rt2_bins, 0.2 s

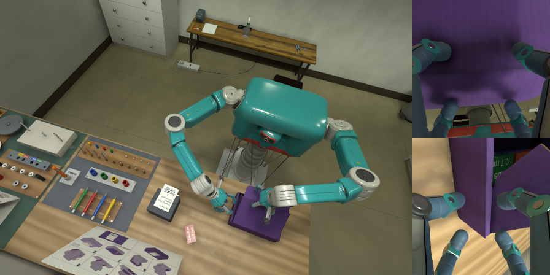R 515 -100 98, -1 67 -74, 70 53 47, 47, tips 0 -30 123, 29 0 123, 0 30 123, -29 0 123. L 462 23 188, -17 -10 -98, 71 -70 -5, 78, tips 0 46 123, 46 0 123, 0 -46 123, -46 0 123. Base. Camera 793 -191 1077, -51 -11 -85, -34 94 8

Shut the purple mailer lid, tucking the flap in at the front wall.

0 129 135 120 128 128 128 160 128 128 128 128 128 128 128 128 128 128 128 128 128 128 128 128 128 128 97 128 128 128 128 128 128 128 128 128 128 128 128 128 128 128
